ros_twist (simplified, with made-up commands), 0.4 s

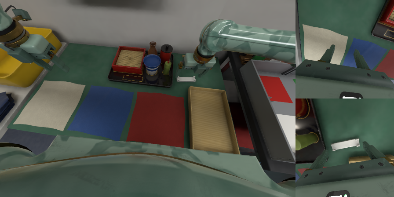R 515 -166 46, 10 2 -100, 9 -100 -1, 108. L 412 380 149, 8 -1 -100, 1 -100 1, 60. Base. Head 6 64. Camera 177 6 439, 43 4 -90, 10 -100 0

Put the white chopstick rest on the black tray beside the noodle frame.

right_twist: {linear: {x: 0.006, y: 0.000, z: -0.023}, angular: {x: -0.01, y: 0.01, z: -0.01}}
right_gripper: {position: 0.108}
left_twist: {linear: {x: 0.000, y: 0.000, z: 0.000}, angular: {x: 0.00, y: 0.00, z: 0.00}}
left_gripper: {position: 0.060}
cmd_vel: {linear: {x: 0.000, y: 0.000}, angular: {z: 0.000}}
head: {pan: 0.00, tilt: 0.00}
